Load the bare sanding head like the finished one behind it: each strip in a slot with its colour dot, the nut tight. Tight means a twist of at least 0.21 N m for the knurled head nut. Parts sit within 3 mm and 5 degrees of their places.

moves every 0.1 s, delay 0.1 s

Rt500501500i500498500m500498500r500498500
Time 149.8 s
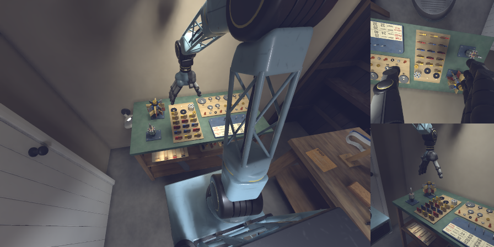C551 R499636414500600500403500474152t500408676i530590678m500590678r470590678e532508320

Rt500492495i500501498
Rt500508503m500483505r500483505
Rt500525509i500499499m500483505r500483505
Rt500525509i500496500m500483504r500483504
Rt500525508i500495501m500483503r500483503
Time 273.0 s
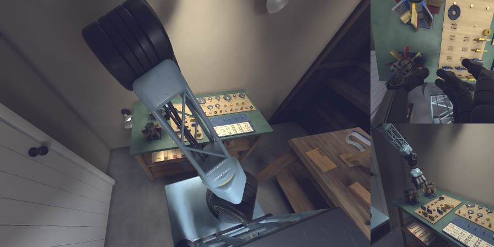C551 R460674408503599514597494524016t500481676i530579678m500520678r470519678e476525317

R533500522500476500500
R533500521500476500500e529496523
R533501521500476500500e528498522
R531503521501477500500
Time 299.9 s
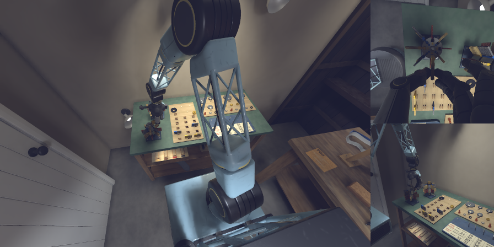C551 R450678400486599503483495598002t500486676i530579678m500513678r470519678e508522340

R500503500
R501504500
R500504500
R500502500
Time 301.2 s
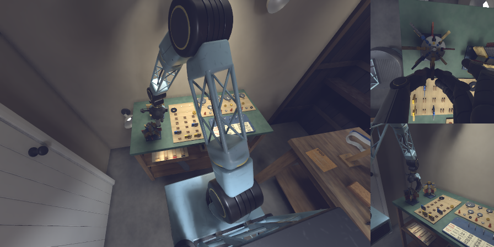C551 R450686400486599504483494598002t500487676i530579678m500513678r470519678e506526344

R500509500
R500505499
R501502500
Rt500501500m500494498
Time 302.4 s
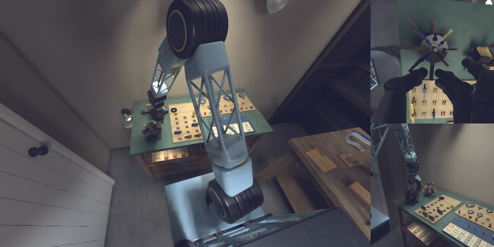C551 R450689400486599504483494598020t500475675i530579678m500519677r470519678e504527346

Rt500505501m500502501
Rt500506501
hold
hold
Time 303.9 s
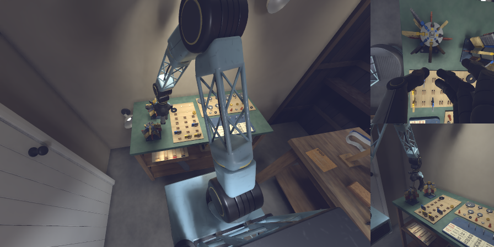C551 R464679404486599504483493598016t500481676i530579678m500521678r470519678e518520342

R565502518
R565506518501501500500e538501510
R565514518e537506514
R565527518
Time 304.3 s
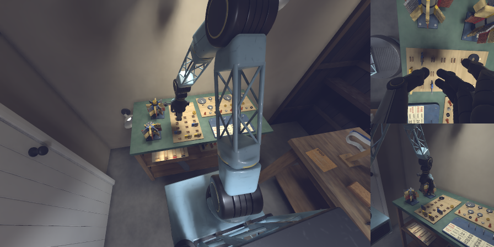C551 R491681412487599505484492598016t500481676i530579678m500521678r470519678e533521346

R563539518
R556547516
R547549513
R529545507
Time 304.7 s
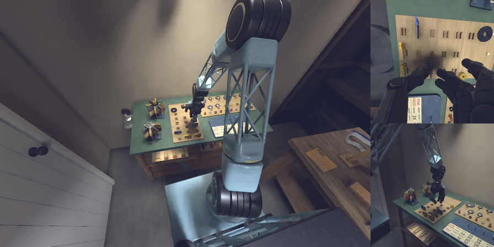C551 R516698418486599505484493598016t500481676i530579678m500521678r470519678e547532359

R513536503
R503523500502500499500
R500511500
R500503499
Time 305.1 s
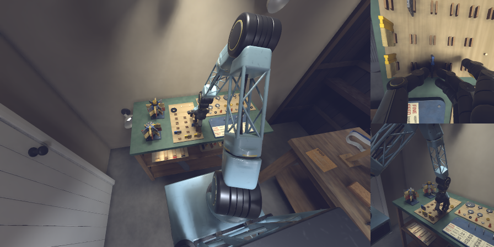C551 R522710420487599506484492598016t500481676i530579678m500521678r470519678e549539366

R500501500500501500500
hold
hold
Rt500506500m500492500
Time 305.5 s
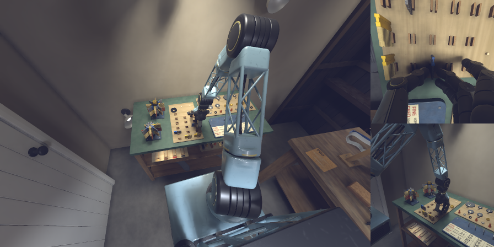C551 R522711420487599506485492598016t500481676i530579678m500521678r470519678e548539367

hold
Rm500491499
Rm500492499
Rm500495499
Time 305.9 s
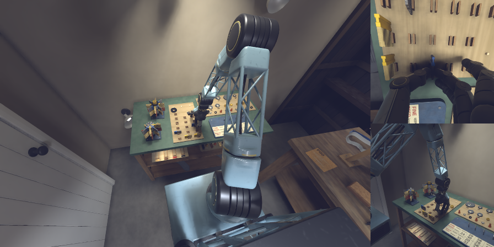C551 R522711420487599506485492598002t500486676i530579678m500512678r470519678e548539367

Rt500502499m500493498
Rt500503499m500491497
Rt500504498m500488496
Rt500505498m500488496
Rt500507498m500488495
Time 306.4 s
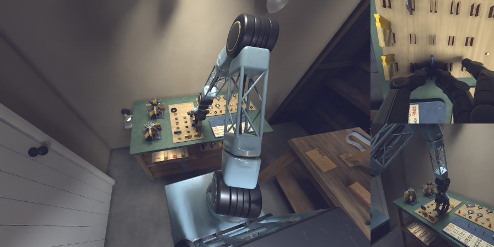C551 R522711420487599506485492598000t500486676i530579678m500509677r470519678e548539367

Rt500508497m500488494
hold
R500499500
R500495500
R499488500
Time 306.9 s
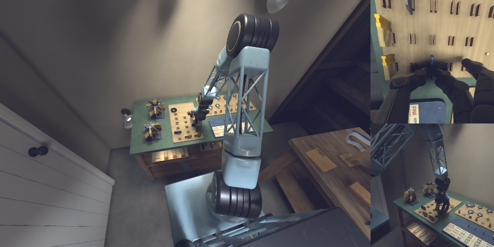C551 R522711420487599506485492598000t500486676i530579678m500509677r470519678e548539366

R496472499500499500500
R490457498500497500500
R475447496500492500500
R460446494500488500500
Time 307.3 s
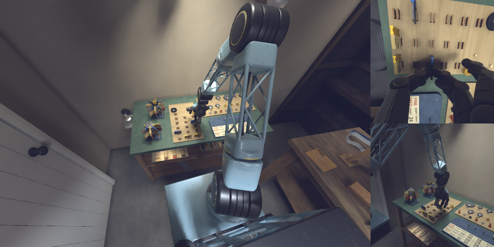C551 R519698419487599506482491598000t500486676i530579678m500509677r470519678e547532360

R446448493499484500500
R439454492499482500500
R437469492500481500500
R436485492500481500500
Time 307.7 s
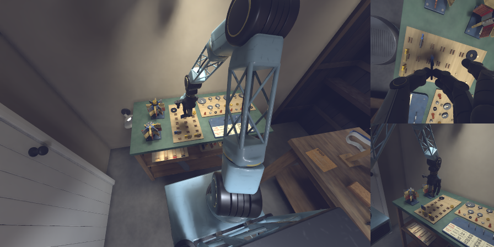C551 R496677417486599503460491591000t500486676i530579678m500509677r470519678e540522347

R436496492499481500500
R437500492499482501500
R437500492500482501500
R438500492500482501500
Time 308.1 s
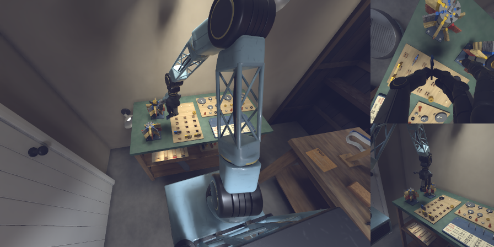C551 R470675413486599499436492577000t500486676i530579678m500509677r470519678e530523348

R442500492500483501500
R450501493500485501500e482513513
R467502496501490500500e488510510
R482504498501495500500e493507506
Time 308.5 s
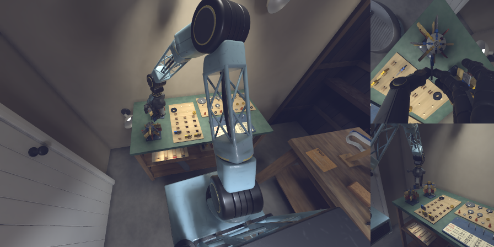C551 R446676410487599495419492559000t500486676i530579678m500509677r470519678e519530355

R494503499500498501500e498503503
hold
R501500500
hold
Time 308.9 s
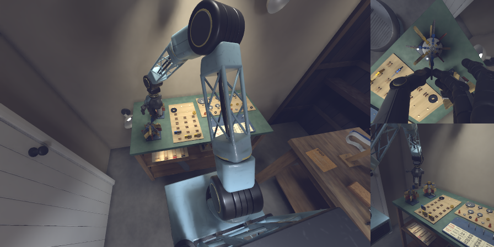C551 R444677409486599495418491557000t500486676i530579678m500509677r470519678e518531356

hold
R500500500
hold
R499501501499502498500
R499501501498504496500
R499502501498503497500
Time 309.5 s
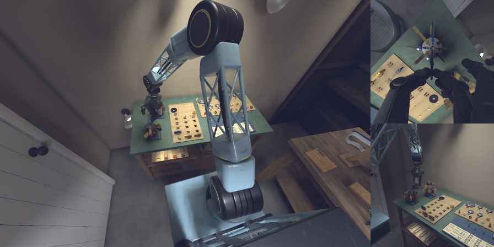C551 R444677410488599494420494560000t500486676i530579678m500509677r470519678e516531356

R500502500
R501502500
R500503500
R499504500
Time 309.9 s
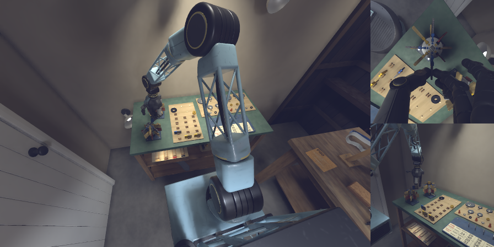C551 R444678410489599493420495560000t500486676i530579678m500509677r470519678e516532357

R500504500
R500503500
hold
hold
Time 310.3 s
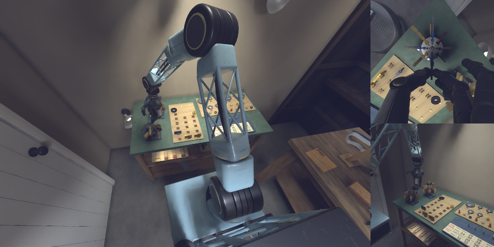C551 R444679410489599493420495560000t500486676i530579678m500509677r470519678e515533357

hold
R501504500
R501508500
R500513500500500501500
R499514500500499501500
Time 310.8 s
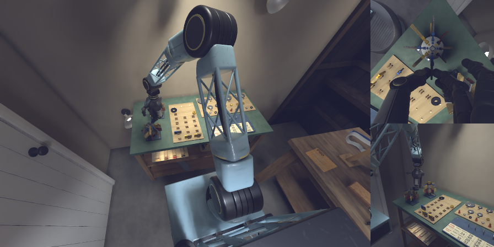C551 R444682410489599493420495560000t500486676i530579678m500509677r470519678e515534358

R500514500500498500500
R499513501501498500500
R499510501
R500505500500499500500
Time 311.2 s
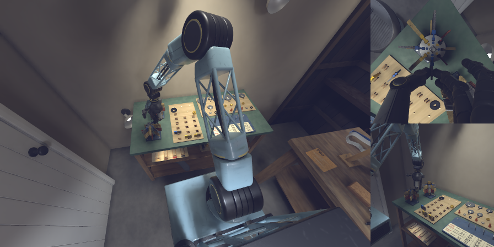C551 R444688410489599494419495559000t500486676i530579678m500509677r470519678e514537361

R501502500
hold
R500500500
hold
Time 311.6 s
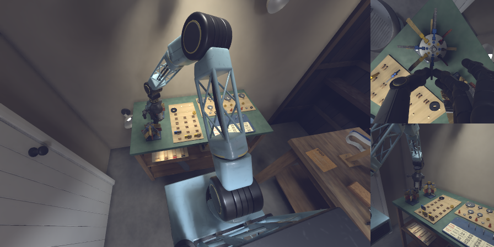C551 R444688410489599493419495558000t500486676i530579678m500509677r470519678e513538362

Rt500492500m500507500
Rt500487499m500507499
Rt500489498m500507499
Rt500493500m500508500
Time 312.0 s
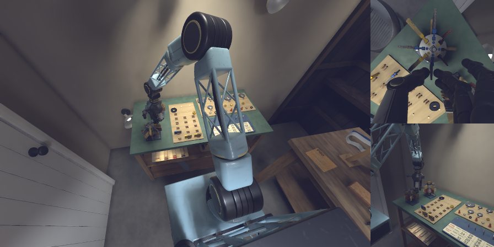C551 R444688410489599493419495558014t500477675i530579678m500515676r470519678e513538362

Rt500501500m500506501
Rt500505501m500504502
hold
hold
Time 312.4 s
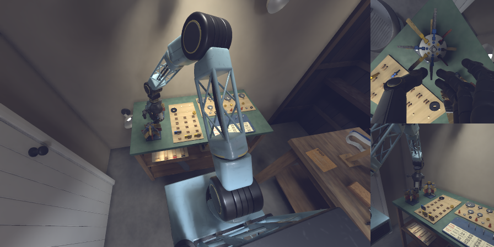C551 R444688410489599493419495558019t500478676i530579678m500520678r470519678e513538362

Rt500502500
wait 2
R501494500
R503487499500501500500
R512477496500504500500
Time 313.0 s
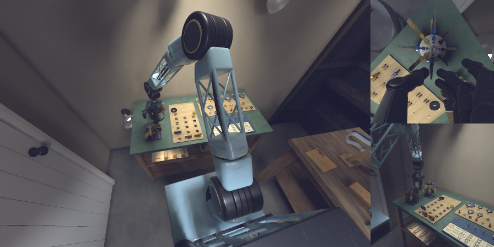C551 R444687410489599493419495558016t500481676i530579678m500521678r470519678e514537361

R523473493500508500500
R539479488500514501500
R552491484500519501500
R560500482500521501500
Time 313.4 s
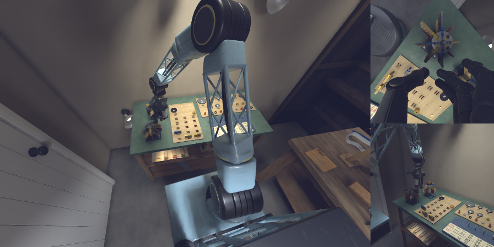C551 R456678406487599496429494570016t500481676i530579678m500521678r470519678e520528353

R561504482501521500500
R560513481501521500500
R560523481500521500500
R560535482500521500500
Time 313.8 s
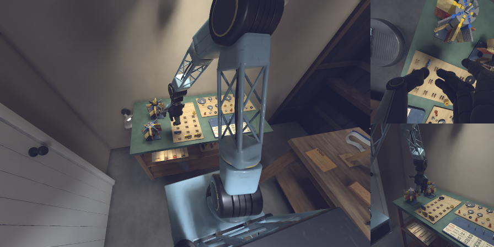C551 R484683398485599502457492590016t500481676i530579678m500521678r470519678e532519343

R558543483500520500500
R550547485500517500500
R539546488500514499500
R523540493501508499500
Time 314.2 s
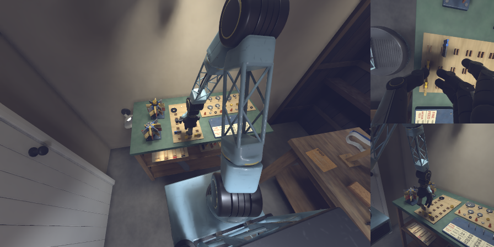C551 R504700392486599505480492598016t500481676i530579678m500521678r470519678e536523349

R509532497501503499500
R502520499
R500510500
R499503500500500500500
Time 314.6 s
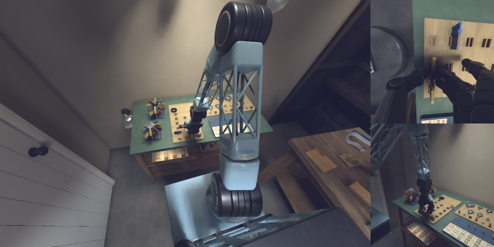C551 R508711390487599507485491598016t500481676i530579678m500521678r470519678e536531359

hold
hold
hold
Rt500507500m500491499
hold
